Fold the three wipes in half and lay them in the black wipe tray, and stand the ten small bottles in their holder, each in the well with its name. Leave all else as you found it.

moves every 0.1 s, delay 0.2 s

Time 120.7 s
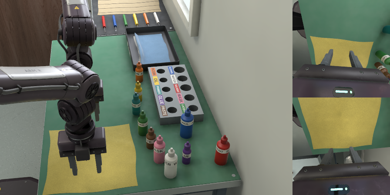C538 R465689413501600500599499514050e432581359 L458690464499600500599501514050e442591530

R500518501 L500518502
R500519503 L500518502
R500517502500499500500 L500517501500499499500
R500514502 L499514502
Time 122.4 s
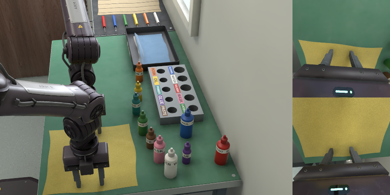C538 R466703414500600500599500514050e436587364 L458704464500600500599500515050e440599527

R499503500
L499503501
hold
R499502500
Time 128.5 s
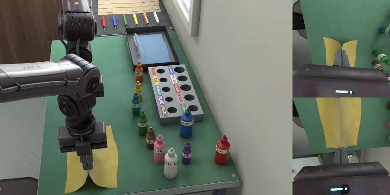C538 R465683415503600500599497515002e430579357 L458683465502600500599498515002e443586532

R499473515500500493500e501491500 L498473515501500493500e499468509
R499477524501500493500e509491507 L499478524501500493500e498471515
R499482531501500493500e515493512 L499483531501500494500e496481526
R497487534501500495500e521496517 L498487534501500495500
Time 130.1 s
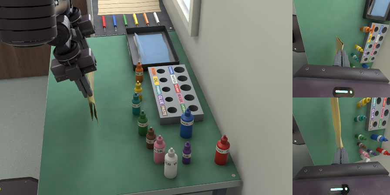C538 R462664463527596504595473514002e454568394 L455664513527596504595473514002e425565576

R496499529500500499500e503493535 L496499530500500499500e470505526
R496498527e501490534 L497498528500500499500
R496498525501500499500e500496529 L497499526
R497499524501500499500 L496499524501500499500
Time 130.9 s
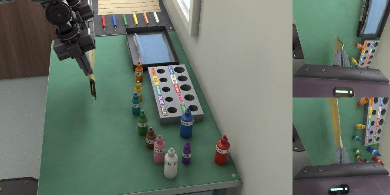C538 R459663488530595504594470513002e457564423 L452663538530595504594470514002e399570596

R497499514 L497499515
R497499513 L497499512
R498499510 L498499510
R499499508 L499499508
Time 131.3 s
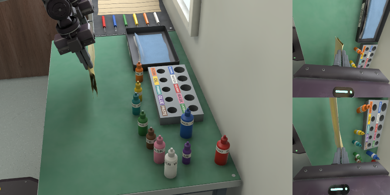C538 R458663496531595504594469513002e456565431 L451663546530595504594469514002e389572600

R499500504 L499499504
hold
hold
hold
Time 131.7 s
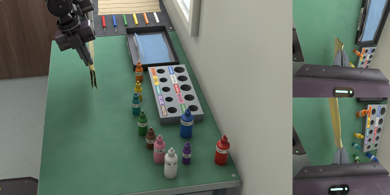C538 R458663500531595504594469513002e455566434 L450663550530595504594469514002e384573601

hold
hold
R499499498 L499499498
R499499497
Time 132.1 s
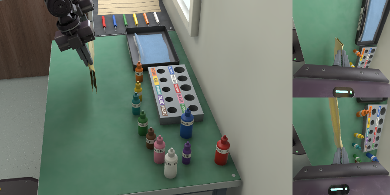C538 R457663500531595504594469513002e455566434 L450663550530595504594469514002e384573601

hold
hold
hold
hold
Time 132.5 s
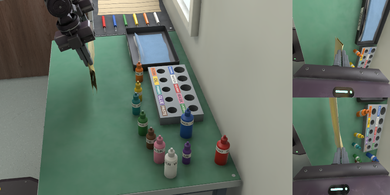C538 R457663500531595504594469513002e455566434 L450663550530595504594469514002e385573601

B502505500
B506514500
B510525501
L501501503 B515536501
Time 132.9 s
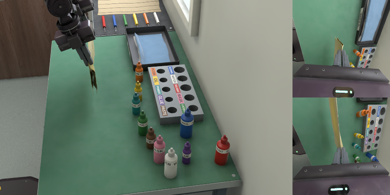C538 R458663501531595504594469513002e456566435 L450663551531595505594469513002e385573602

B518544501
B520549502
B520550502
B520549501
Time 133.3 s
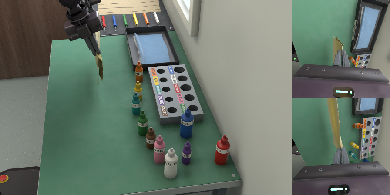C538 R463663522531595504594469514002e461566456 L456663572530595504594469514002e390573623

B519545501
B516538501
B512529501
B507518501
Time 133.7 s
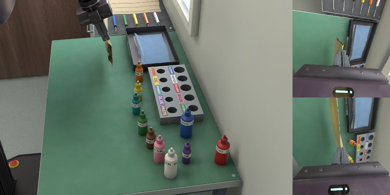C538 R468663544531595504594469514002e467566477 L461663594530595504594469514002e395573644

B503507501
hold
hold
hold
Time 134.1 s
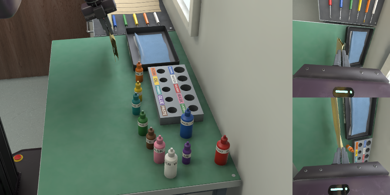C538 R469663549531595504594469515002e468566482 L462663599530595504594469515002e396573649

hold
hold
hold
hold
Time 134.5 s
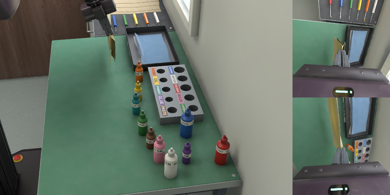C538 R469663548531595504594469514002e468566482 L462663598530595505594469515002e396573649

hold
hold
hold
hold
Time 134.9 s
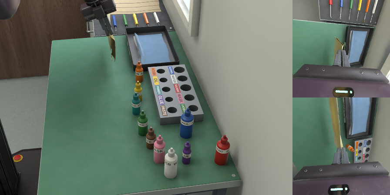C538 R469663548531595504594469514002e468566482 L462663598530595505594469515002e396573649

hold
hold
hold
hold
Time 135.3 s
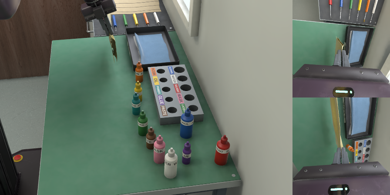C538 R469663549531595504594469514002e468566482 L462663598530595505594469515002e396573649

hold
R503499502500500499500 L503499502500500499500
R507498504500500498500 L507498504500500498500
R509498506501500498500 L509498506501500498500
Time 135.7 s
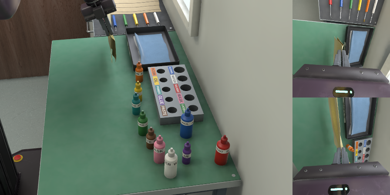C538 R470663549531595504594469514002e468566483 L462663599531595505594469515002e395573649

R511498507501500497500 L511498507501500497500
R513498507501500497500 L513498507501501497500
R514498508501500496500 L515498507500500497500
R516498508501500496500 L516498507500500496500
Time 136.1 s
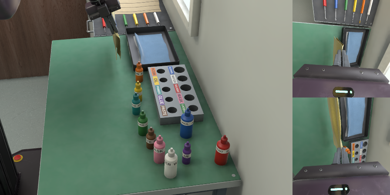C538 R474663552534594505593466514002e467566484 L467663602534594505593466514002e395573649

R518498508501500496500 L518498508501501496500
R520498507501500496500 L521498508501500496500
R523499506501500496500 L523498506501500496500
R525499506501500496500 L525499505501500495500
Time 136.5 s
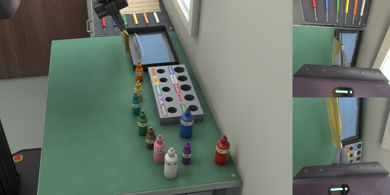C538 R482662556539592506591460514002e467566486 L475662606539592506591461513002e395574649

R527499505501500495500e498500507 L527499505500500495500e513497496
R528500505501500495500e497499509 L528499506500500495500
R528500505501500496500e498502508 L528499506501500495500
R526500505501500496500e499506507 L527501504501500496500
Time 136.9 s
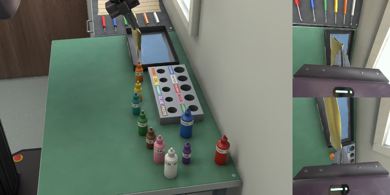C538 R496662560546589507588454513002e466566489 L488662609545589506588454513002e401573647

R525501503 L526501503500500497500
R524502502501500498500 L524501502500500498500
R522502502 L521501502
R519503502500500499500 L519503502
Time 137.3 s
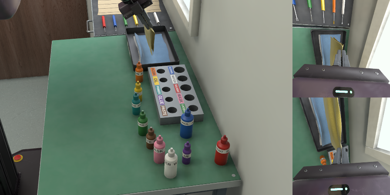C538 R507663562549587508586450513002e466569491 L500663612549587507586451513002e408573645

R516505502 L517504502
R514506501 L514506501
R513506501e500517504 L513506500
R510506500 L511506500
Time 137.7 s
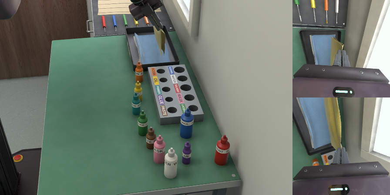C538 R515665563549587507586450513002e465571493 L507665613549587507586451513002e413573643

R509506499 L509505500
R507504500 L507504500e510501494
R506504499 L505504500e510500494
R504503499 L504503500
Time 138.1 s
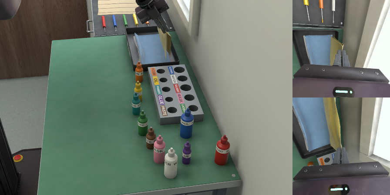C538 R520669564549587507586450513002e465576494 L513669614549587507586451513002e418575640

R503502499 L503502500
hold
hold
hold
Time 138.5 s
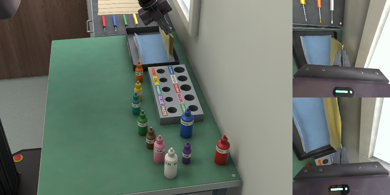C538 R522670564550587508586450513002e465578495 L515670614549587507586450513002e420575639

L499499499
hold
R499501499 L499500499
R498504499 L499503499
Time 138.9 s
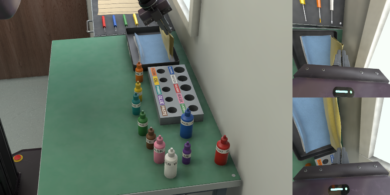C538 R522670564550587508586450513002e465578495 L515670614549587507586450513002e420575639

R497507499e499511502 L498506499
R497508498e500515499 L496508499
R496509497 L494509498
R493508497 L493509498
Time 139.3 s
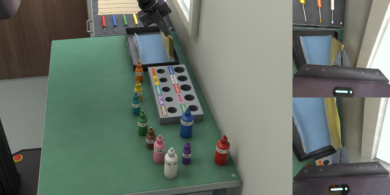C538 R521673564549587508586450513002e465581495 L514673614549587507586450513002e420576639

R490508498 L491508498
R490508497 L490507498
R489508497 L489507498
R489507497 L489508498
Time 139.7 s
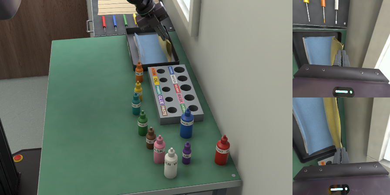C538 R518677564550586508586450513002e465583494 L511677613549587507586450513002e419578639

R490507497 L490508497
R490508498 L490507497
R489508498 L490507498
R489508498 L489508498
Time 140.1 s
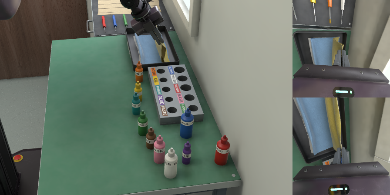C538 R515680563550587508586450513002e465585493 L507680613549587507586450513002e418579640

R490508497 L489508498e500502500
R490507497 L490507498e501500500
R490507498 L491507498e500502501
R490509498500500501500 L490508498e497507502
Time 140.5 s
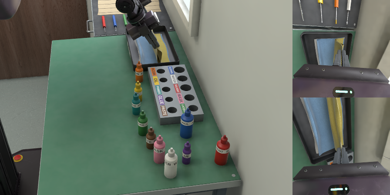C538 R510685562550586507586450513002e465587493 L503685612549587507586450513002e416580641

R490509498 L490508497e497509501
R490508498 L490509498500500501500e498508501
R490508498 L490508498e499506500
R490508497500500501500 L490508498e499505500
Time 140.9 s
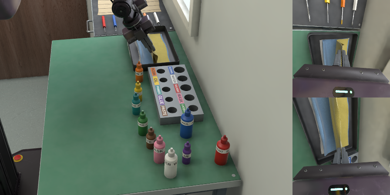C538 R506689562549587507586451513002e465589493 L499689611549587507586451513002e414583642

R490509497 L490509498e499506500
R490509497500500501500 L491509498500500501500
R491508498 L491508498
R492507498 L491507498
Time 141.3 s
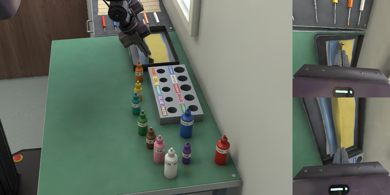C538 R502693561548588507587452513002e464592493 L495693611548588507587452513002e413585643

R492507498500500501500e498510499 L492507498
R492506498e498511498 L493506498500500501500
R495505498e498509499 L494505498
R496504498 L496504498
